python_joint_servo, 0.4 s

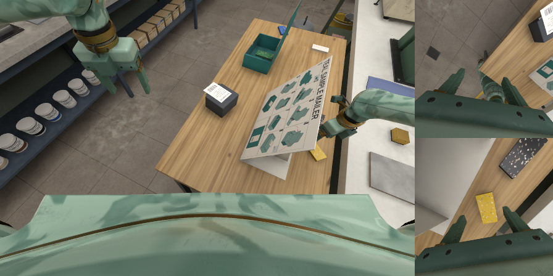R joints 72 73 -101 94 100 -69 24, 384 -452 934, 1 1 -100, 33 -94 -1, 82. L joints 103 49 -96 114 132 -108 99, 411 208 1171, 0 0 -100, 0 -100 0, 83. Torso joints 459. Base. Head 0 62. Camera 96 0 1477, 47 0 -88, 0 -100 0
right.servo_j([1.251, 1.269, -1.765, 1.644, 1.747, -1.210, 0.425])
right.gripper.move(0.082)
left.servo_j([1.803, 0.847, -1.672, 1.984, 2.307, -1.892, 1.734])
left.gripper.move(0.083)
torso.move(0.459)
base.move(0.000, 0.000, 0.000)
head.move(-0.002, 1.081)

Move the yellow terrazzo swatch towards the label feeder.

right.servo_j([1.184, 1.249, -1.774, 1.592, 1.709, -1.119, 0.375])
right.gripper.move(0.071)
head.move(-0.004, 1.080)
